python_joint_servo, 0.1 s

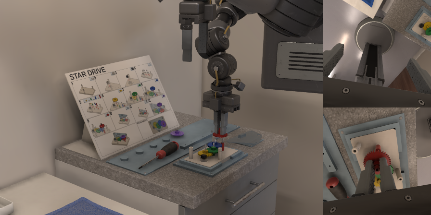R joints 80 44 -121 129 -63 -28 97, 331 -290 86, 0 0 -100, -96 29 0, 11. L joints 119 5 -86 133 -74 25 -137, 315 39 394, 0 0 -100, 0 -100 0, 110. Torso joints 924. Camera -27 1119 593, 35 -89 -29, -93 -37 0
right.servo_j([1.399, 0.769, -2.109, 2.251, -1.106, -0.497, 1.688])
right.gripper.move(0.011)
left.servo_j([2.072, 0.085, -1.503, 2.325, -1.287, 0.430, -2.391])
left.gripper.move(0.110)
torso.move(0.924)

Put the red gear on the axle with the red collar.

right.servo_j([1.378, 0.795, -2.115, 2.249, -1.091, -0.520, 1.656])
right.gripper.move(0.000)
left.servo_j([2.071, 0.087, -1.504, 2.325, -1.287, 0.430, -2.394])
